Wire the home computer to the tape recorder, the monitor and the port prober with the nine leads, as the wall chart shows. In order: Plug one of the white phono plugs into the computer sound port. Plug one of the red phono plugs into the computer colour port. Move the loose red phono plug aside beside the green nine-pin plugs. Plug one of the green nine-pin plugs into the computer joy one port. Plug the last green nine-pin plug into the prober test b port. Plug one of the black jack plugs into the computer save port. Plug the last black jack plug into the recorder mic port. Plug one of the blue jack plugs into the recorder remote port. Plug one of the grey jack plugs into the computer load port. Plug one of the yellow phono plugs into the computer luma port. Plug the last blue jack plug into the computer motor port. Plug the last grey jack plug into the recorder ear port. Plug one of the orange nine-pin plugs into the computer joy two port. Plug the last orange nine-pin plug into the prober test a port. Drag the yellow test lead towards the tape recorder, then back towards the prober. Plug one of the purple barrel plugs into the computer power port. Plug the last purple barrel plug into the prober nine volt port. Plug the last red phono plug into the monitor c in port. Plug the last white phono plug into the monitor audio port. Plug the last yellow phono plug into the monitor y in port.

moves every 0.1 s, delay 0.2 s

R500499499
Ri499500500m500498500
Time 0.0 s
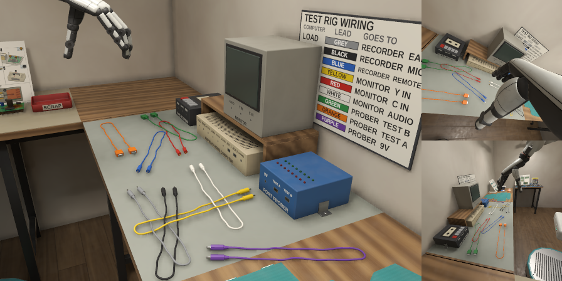C524 R418546513499600500599501511136t521485675i530648677m506649678r482650673l460647646e296474453

Ri497500500m500473498r500485502l500497502
R499500499i494500500m501437479r501441491l502469509
Ri493500499m502425446r502417458l509424494
Rm503449441r503434425l510416453
Rm502481460r501474440l505453435
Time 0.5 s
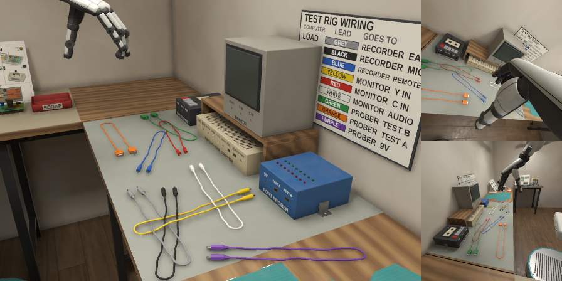C524 R418546513499600500599501511125t521485675i526649677m506613672r482622674l461636651e296474453

Rm501496486r501495474l502489452
Rm500499491r501500497l500500485
Ri500501500r501500495l501500494
R501502494t500506501i500496500
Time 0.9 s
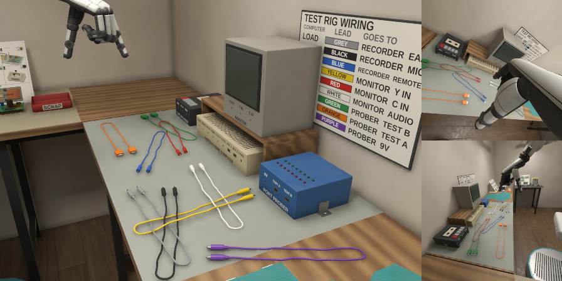C524 R418546513499600500599501511097t521484675i522643678m509562612r485556599l470555589e296474453

R503506487501501501500t500511501i500490500
R506512477503501501500t500513501i500488500
R509516467504501501500t500513500i500489500r500500499
R511521458504502502500t500512500i500488500
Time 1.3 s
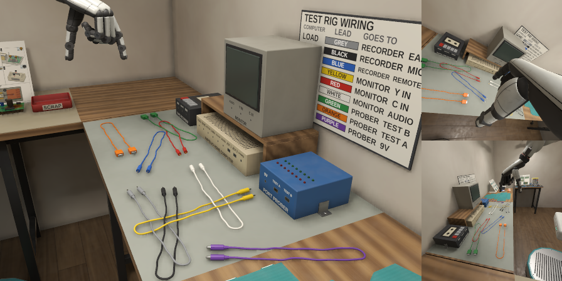C524 R419548509498600501599501510084t522493676i522635678m509562606r486557595l470555585e295474453

R512523455504502502500t500512500i500489500
R513525453504502502500t500512500i500489500
R512525454504503502500t500511500i500488493
R512526454504503502500t500509498i500488487
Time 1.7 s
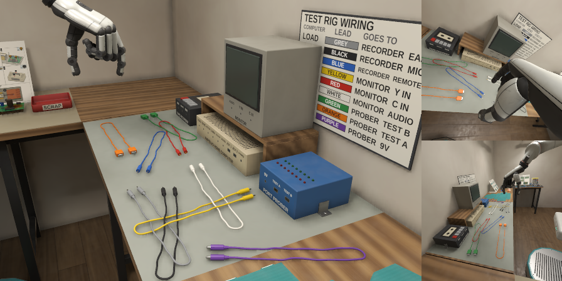C524 R423558492495600508600504509060t522510677i522620678m509562606r486557594l470555585e295474456

R512527455504502502500t500509493i502489480
R512527456503502502500t500510485i502490486
R512529456503503502500t500507486i501490493
R512529457504503502500i501490499
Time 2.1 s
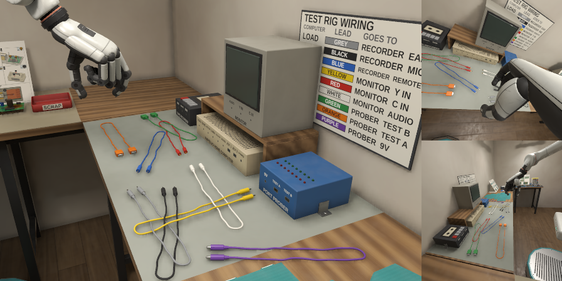C524 R428568475492599515600507506040t522522674i523604663m509562606r486557594l470555585e301474457

R511530457504502502500t501507492i501489500
R511531458503502502500t502512494i501495500
R511532460503503502500i500495500
R511531460504503502500t501507499
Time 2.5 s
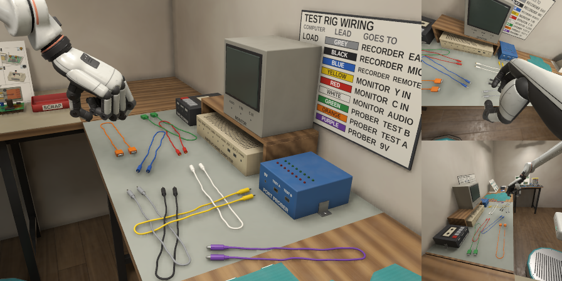C524 R434582455489597522599511503021t523533657i525589657m509561606r486557594l470555585e318475454

R510531460504502502500t501507500
R509528463503502502500t500501499i501495498m500500499r500500499l500500499
R507523470502502501500t501510495i502487493m500500496r500500496l500501497
R504514482501501500500t500502500i500501500m500501500r499500500l500501500
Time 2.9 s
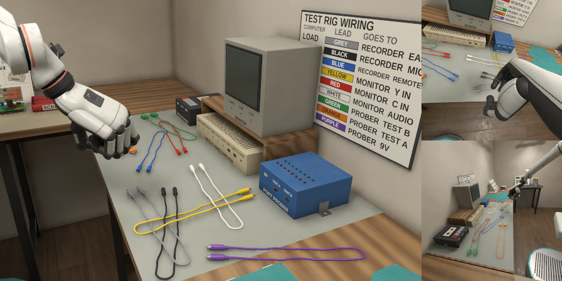C524 R439596437486595529599515501009t524544655i525587657m509561605r486557594l470555585e334480445

R501505493t501504500i500499500m500501501r500501500l501500500
R500500500t500499503i499506503m500500503r500500502l501499502
Rt500499501m500500501
hold
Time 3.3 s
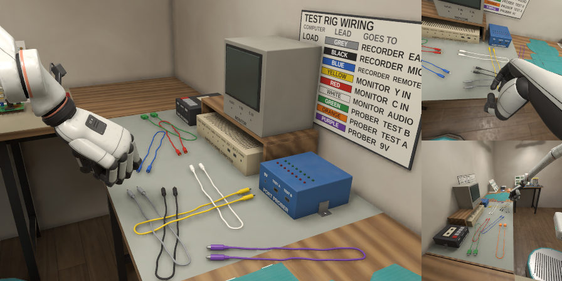C524 R440601431485594532599516500003t525548653i526583655m509562604r486557593l470556584e338482442

hold
hold
R498498501
hold
hold
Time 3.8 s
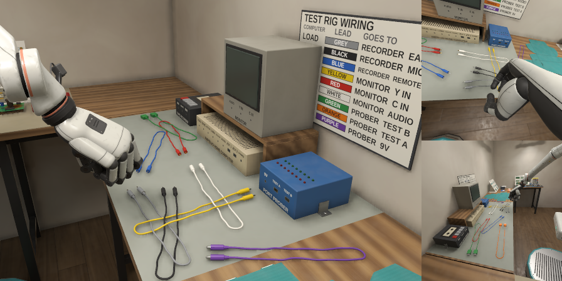C524 R441601431485594531599515500005t525547654i525585656m509562605r486557594l470555585e337481442

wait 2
R499498500
Re498503501
hold
Re496507502
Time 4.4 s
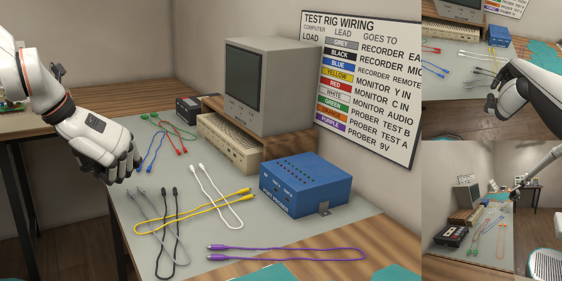C524 R440601431485594531599515500005t525547654i525585656m509562605r486557594l470555585e337482442

Re495510503
Re494512503
Re494512503
Re493513503
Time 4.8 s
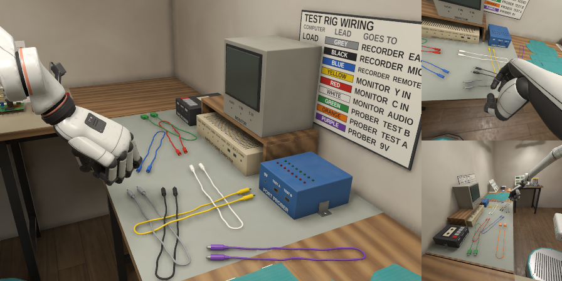C524 R440601431485594531599515500005t525547654i525585656m509562605r486557594l470555585e335486443

Re493515503
Re493517503
Re492518504
Re493518503
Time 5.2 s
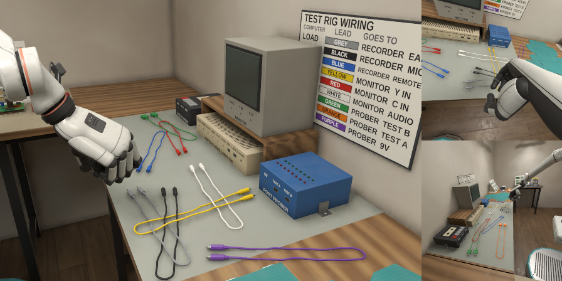C524 R440601431486594531599515500005t525547654i525585656m509562605r486557594l470555585e332492445

Re493518503
Re494518503
Re494518503
Re495518503
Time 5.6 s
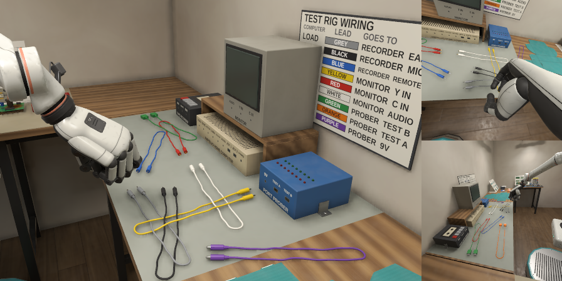C524 R440601431486594531599515500005t525547654i525585656m509562605r486557594l470555585e328500446

Re495518502
Re495518502
Re496519502
Re496519502
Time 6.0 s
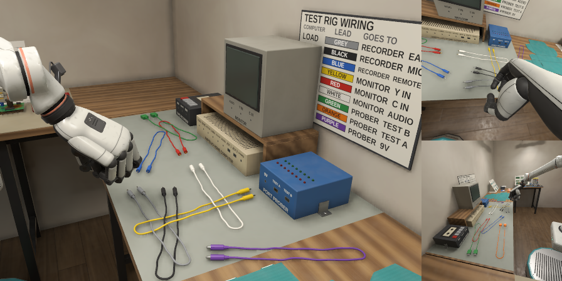C524 R440601431486594531599515500005t525547654i525585656m509562605r486557594l470555585e326508447

Re496520502
Re496519502
Re498516501
R499500500e499512501
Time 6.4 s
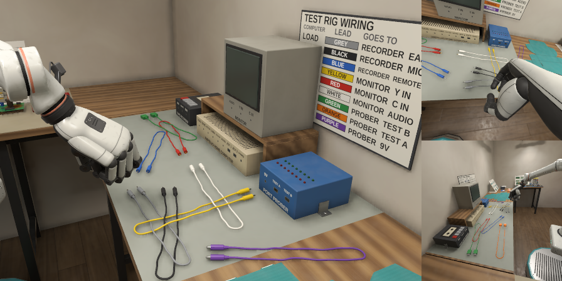C524 R440601431486594531599515500005t525547654i525585656m509562605r486557594l470555585e325514448

R499500500e499509501
Re499508500
hold
hold
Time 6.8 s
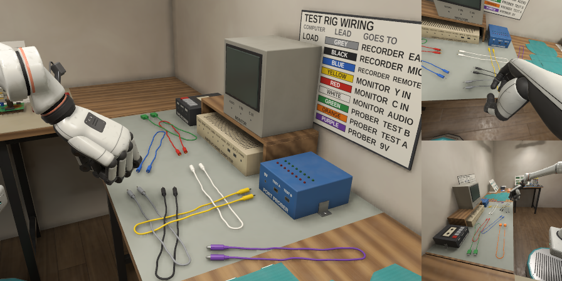C524 R440601431485594531599515500005t525547654i525585656m509562605r486557594l470555585e323520448

hold
hold
B501500501
B509501509
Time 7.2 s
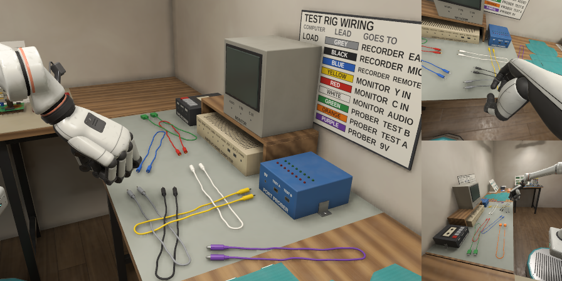C524 R440601431485594531599515500005t525547654i525585656m509562605r486557594l470555585e324520448

B522503523
B537506537
B549508548
B556509556
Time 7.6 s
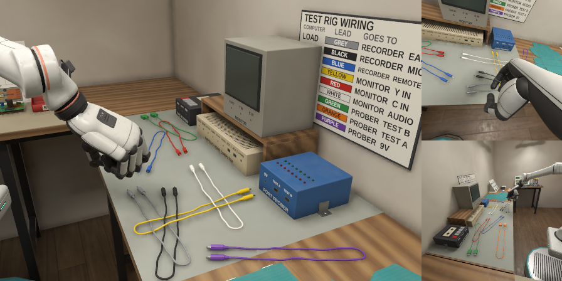C524 R449600442484594531599515506005t525547654i525585656m509562605r486557594l470555585e332520453

B558510560
B556510558
B550509551
R498499500500501500500 B541507542
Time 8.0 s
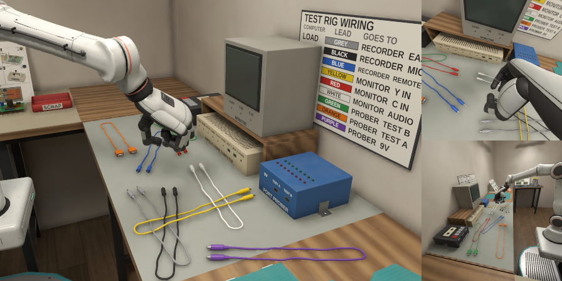C524 R471601473479594527597515521005t525547654i525585656m509562605r486557594l470555585e350520464

B528504528
B513501514
hold
hold
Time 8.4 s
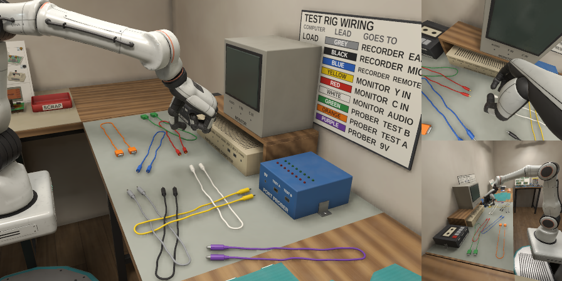C524 R483601498476594524594516531005t525547654i525585656m509562605r486557594l470555585e367520477

hold
hold
hold
hold
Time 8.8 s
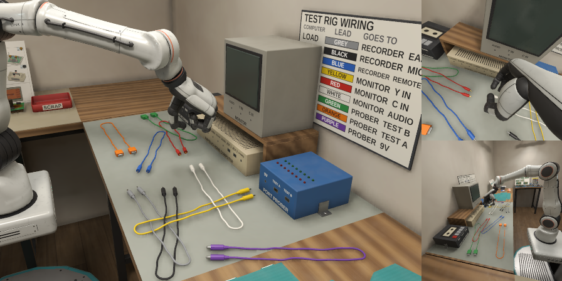C524 R483601498476594525594516531005t525547654i525585656m509562605r486557594l470555585e366520477

R505505490
R512512480
R518519471
R519522468
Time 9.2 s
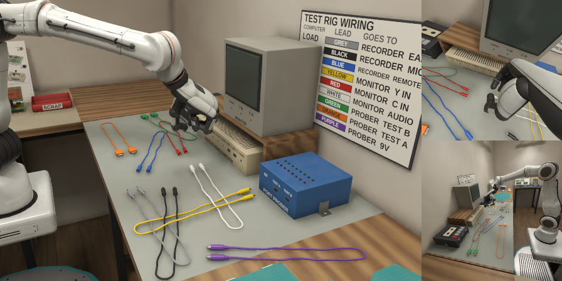C524 R485603493476594525594516531005t525547654i525585656m509562605r486557594l470555585e370521476

R517524471
R513524479
R507523490
R502520498
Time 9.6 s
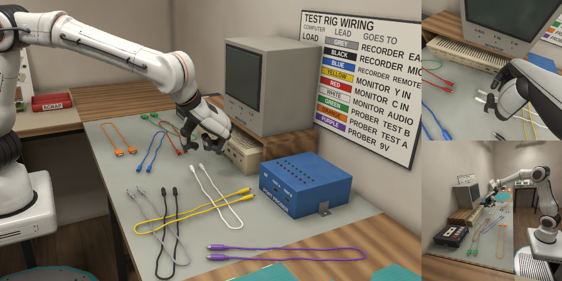C524 R493614482476594525594516531005t525547654i525585656m509562605r486557594l470555585e380525472

R499516503
R498511504
R498505503
hold
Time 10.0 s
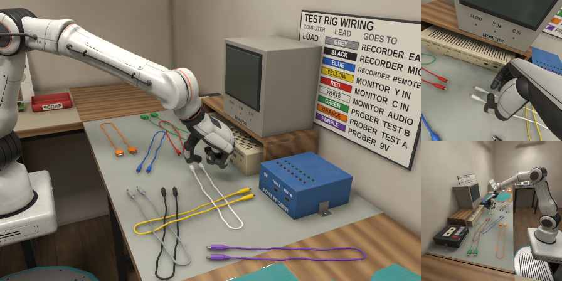C524 R494621482476594525594516531005t525547654i525585656m509562605r486557594l470555585e383526471

hold
R498501507500502500500
R496504514500504500500
R495508518500505500500
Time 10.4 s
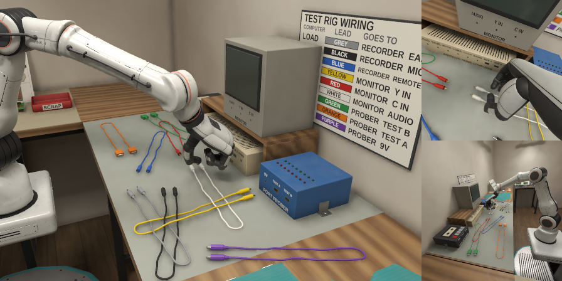C524 R494622482476594525594516530005t525547654i525585656m509562605r486557594l470555585e382526471

R495510516500504499500
R497513512500503499500
R498513507
R499511503
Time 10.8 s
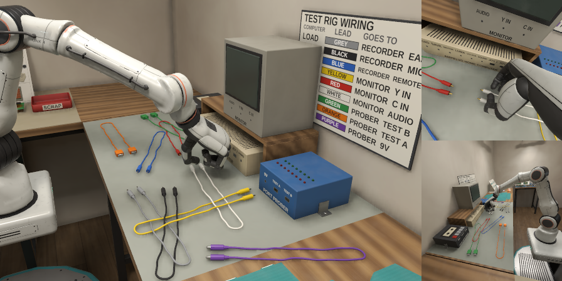C524 R492626489478594526596515525005t525547654i525585656m509562605r486557594l470555585e380525474

R499508502
hold
hold
R498502500t499499501
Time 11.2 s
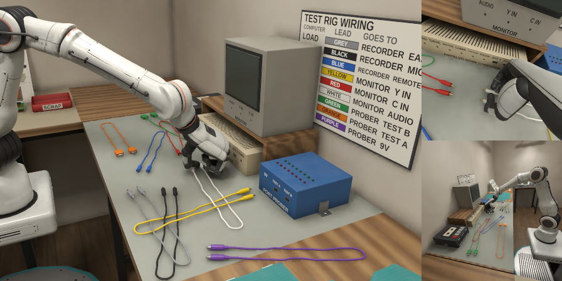C524 R492630491478594527596515524005t525548654i525585656m509562605r486557594l470555585e381525474

hold
Rt499499502
hold
Rt499502501i500498500
Rt499504501i500495500
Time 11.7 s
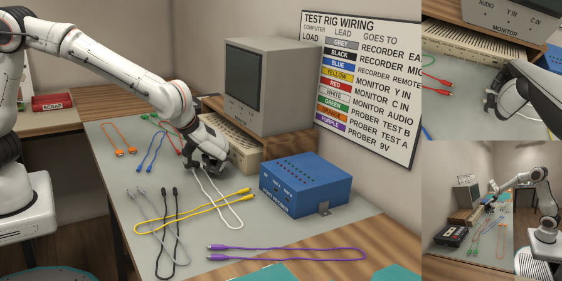C524 R492630491478594527596515524004t525548654i525585656m509562605r486557594l470555585e381525474

hold
Rt500503501i501495500
Rt500502500i501495500
Rt499498501i500499500
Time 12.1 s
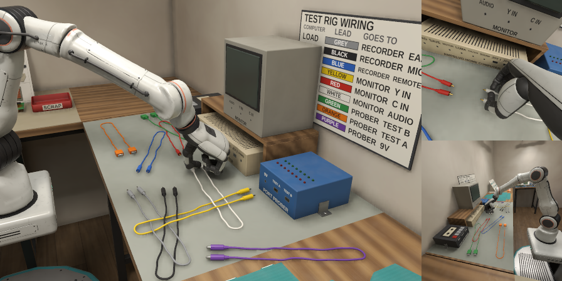C524 R492630491478594527596516524000t525553654i526581657m509562605r486557594l470555585e381525474

Rt500507496i501492495m500500498r500500498l500501498
Rt502516491i503484490m500499495r500500496l501500496
R498501500t503523486i505478485r500500496l501500496
R498496500t503523487m500500495r500500496l501501496
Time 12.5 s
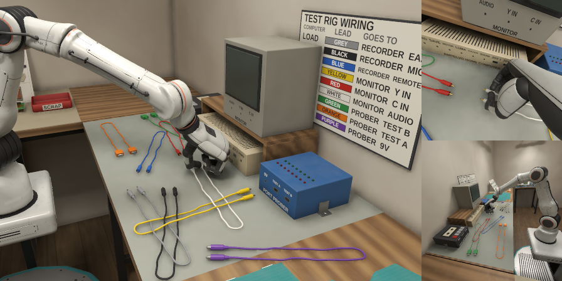C524 R492630491478594526596515524000t525554654i526579656m509562603r486557592l470556583e381525474

R498491501t503524487i505477486m500500495r500500496l501501496
R499486501t502522488i504479487m500500496r500501496
R499483502t502518490i504482490m500500496r500501496l500501497
R498483503t501514493i502486493m500500496r500501496l500501497
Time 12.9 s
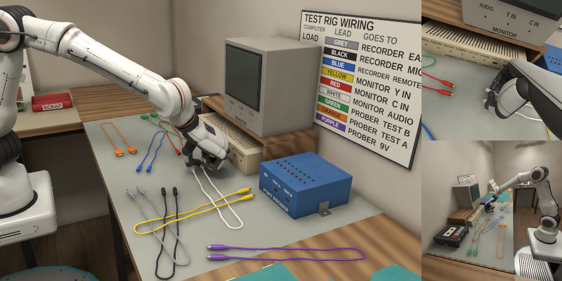C524 R492627491478594527596515524000t525554654i526579656m509561596r486557587l470556578e379525474

R498484504t501511495i502490495m500500496r500501496l500501497
R498488503i502490494m500500496r499501496l500501497
R498491502t501511494m500501497r499501497
hold
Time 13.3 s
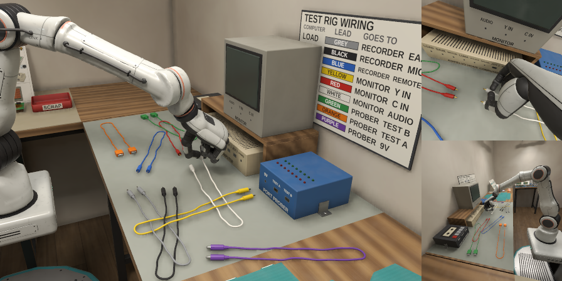C524 R491621492479594527596515524000t525554655i526579657m509561591r486558582l470558574e377524475

R499497501m500502499r500502499l500501499
hold
hold
Rr499502499
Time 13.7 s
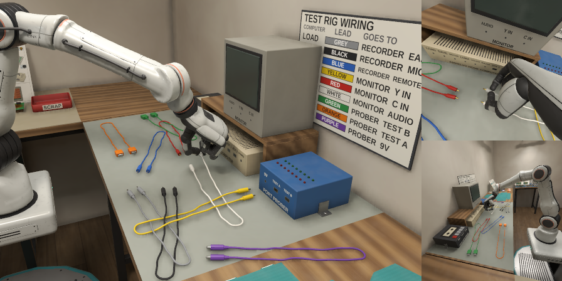C524 R491620493478594527596515524000t525554654i526579657m509563589r486560580l469559572e376524475

hold
hold
R501496504500502500500
R503493507501505499500
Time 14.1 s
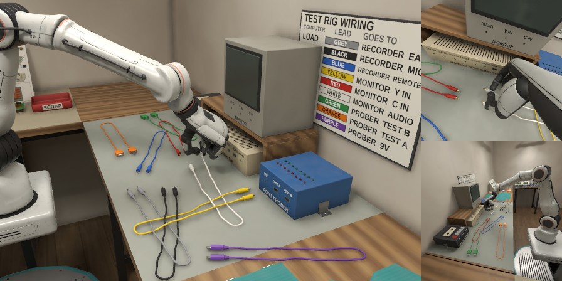C524 R491620493478594527596515524000t525554654i526579657m509564589r485561579l469559572e376524475

R502493507501511498500
R499495506501517498500
R497495506500520497500t501512494i502489494
R496495506500519497500t502515492i503486492
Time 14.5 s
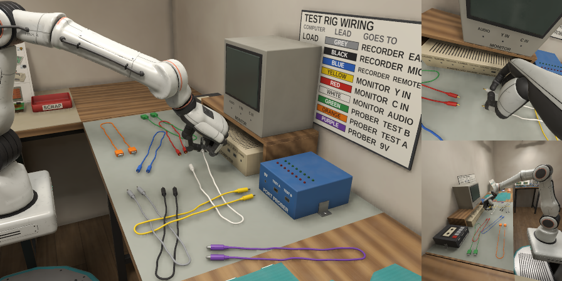C524 R492617496484594531599514509000t525554654i526579657m509564589r485561579l469559572e372522477

R495496505500518497500t502518490i503484490
R496498505500516497500t502520489i504482489
R496499505500515498500t503522487i505480487
R497500505500514498500t503524485i505478485
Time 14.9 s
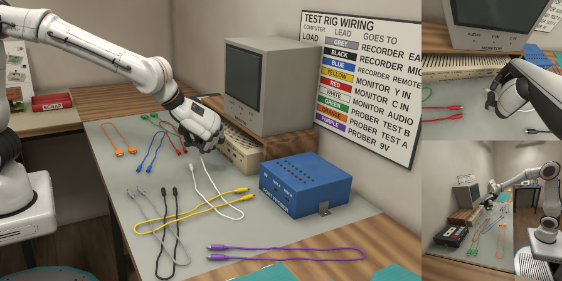C524 R492616498496594534598510484000t525554654i526578657m509564589r485561579l469559572e364520479

R497500505500513498500
R497501504500512498500
R498502503500511498500
R498502503501511499500
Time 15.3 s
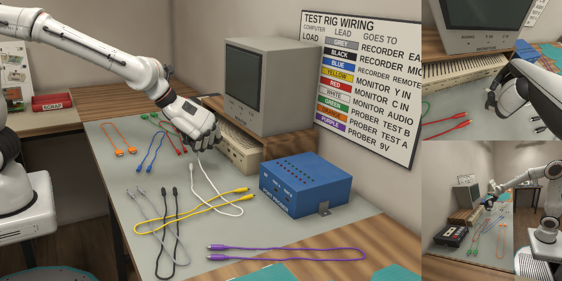C524 R491617500507594534592507463000t525554654i526578656m509564589r485561579l469559572e358519480

R498502503501511499500
R498502504500511499500
R499502504500511499500
R500502503500512498500
